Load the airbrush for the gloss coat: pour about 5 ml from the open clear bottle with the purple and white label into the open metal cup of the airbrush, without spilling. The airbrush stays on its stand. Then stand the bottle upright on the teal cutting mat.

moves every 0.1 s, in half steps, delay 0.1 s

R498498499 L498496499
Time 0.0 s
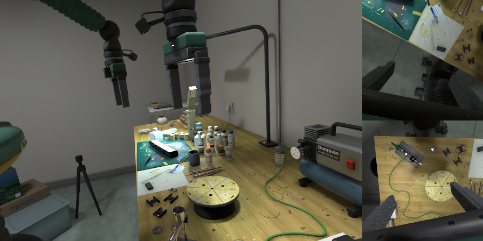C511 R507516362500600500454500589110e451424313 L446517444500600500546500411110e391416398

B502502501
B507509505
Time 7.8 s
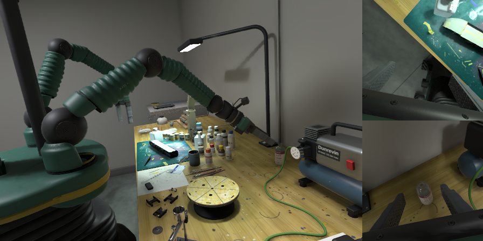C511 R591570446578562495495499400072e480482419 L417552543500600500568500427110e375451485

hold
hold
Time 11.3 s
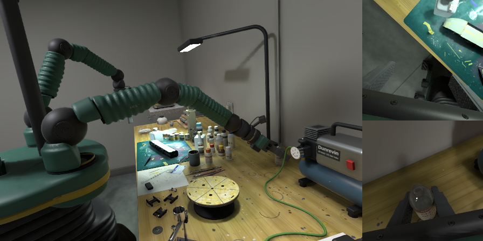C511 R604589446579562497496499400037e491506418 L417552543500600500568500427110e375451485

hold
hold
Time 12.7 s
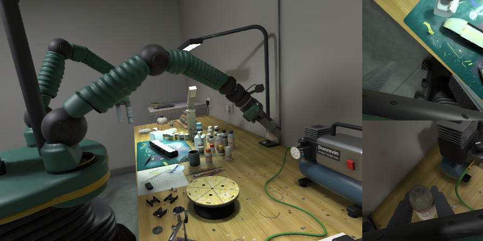C511 R587559431562577485455520413036e483476404 L417552543500600500568500427110e376451485

R412498426519532513500
R411498424518532514500
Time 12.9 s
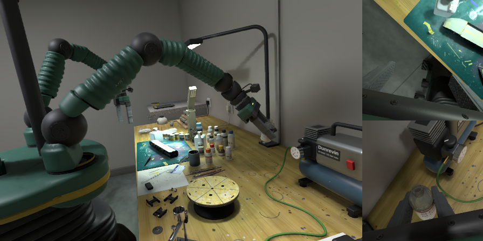C511 R581559426559579484447523419036e478468400 L417552543500600500568500427110e376451485

R410500427519532516500
R411500428519532516500
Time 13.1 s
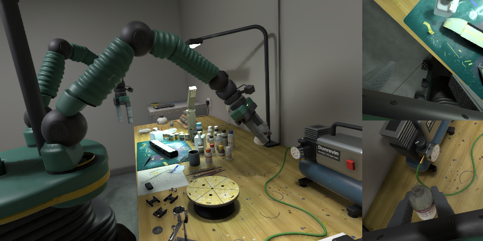C511 R571559418553583484437526427036e473463395 L417552543500600500568500427110e376451485

R413500427519532516500
R413498427518530514500
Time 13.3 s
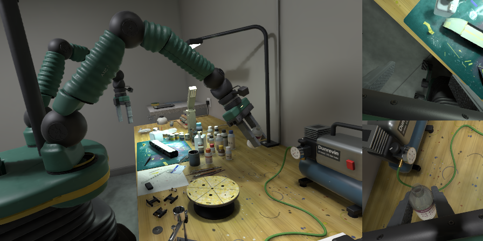C511 R562559410547587484428527436036e468458391 L417552543500600500568500427110e376451485

R411498428518530514500
R410498427519532516500
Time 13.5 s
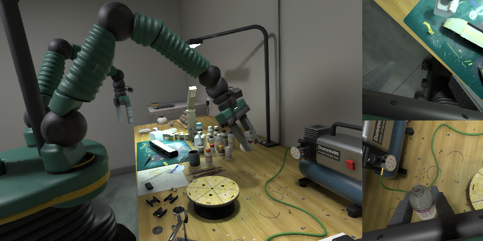C511 R553559403541590485420528446036e463454387 L417552543500600500568500427110e376451485

R411498428519532516500
R412498430519532516500
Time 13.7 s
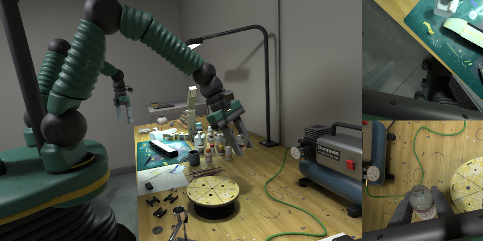C511 R544559395535593487413527458036e457451383 L417552543500600500568500427110e376451485

R413498430519532516500
R410498429519532516500
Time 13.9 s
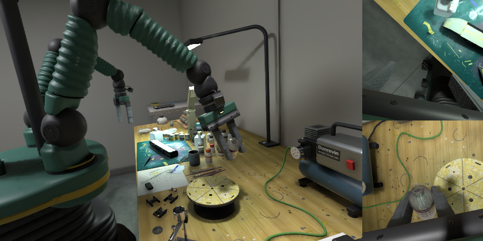C511 R535559388528595490408524470036e451448380 L417552543500600500568500427110e376451485

R412498430519532513500
R412498430519532513500
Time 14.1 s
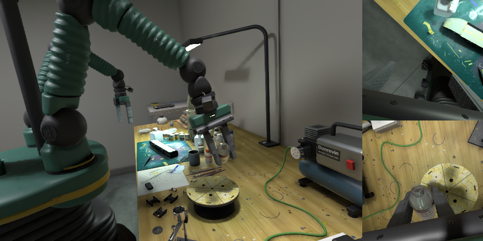C511 R526559381523597494404521482036e445446378 L417552543500600500568500427110e376451485

R415500433519530516500
R421504439519530516500
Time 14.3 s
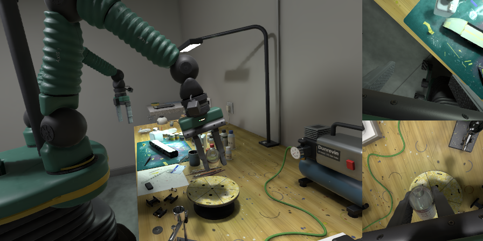C511 R517559374518598499402518495036e441445377 L417552543500600500568500427110e376451485

R433512448518530514500
R444520457518530514500
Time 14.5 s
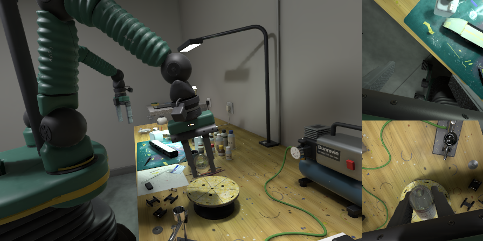C511 R509560368513599504401513506036e439444376 L417552543500600500568500427110e376451485

R457522467517528513500
R464520474514524509500
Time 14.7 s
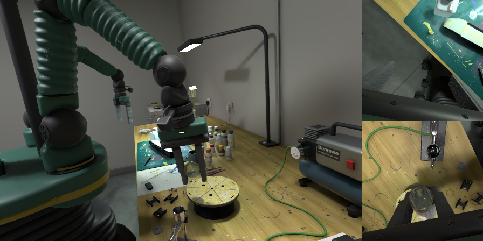C511 R504562364509599509402507518036e440445373 L417552543500600500568500427110e376451485

R472516481510518507500
R481510487507512507500
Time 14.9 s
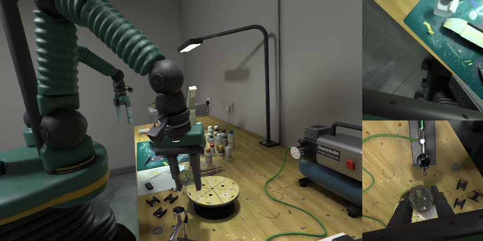C511 R500565361507599514404503526036e441445372 L417552543500600500568500427110e376451485

R490504493
hold
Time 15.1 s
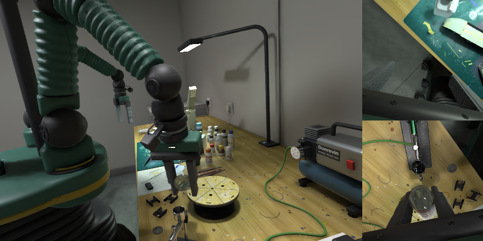C511 R499566360505599516404500530036e442446371 L417552543500600500568500427110e376451485

R497498500
hold
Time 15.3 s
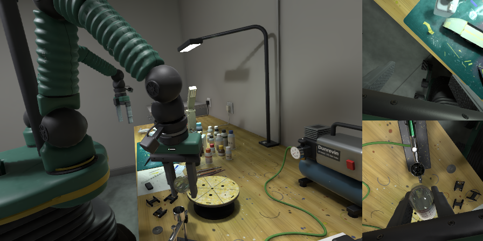C511 R499566360505599516404500530036e442446370 L417552543500600500568500427110e376451485

hold
hold
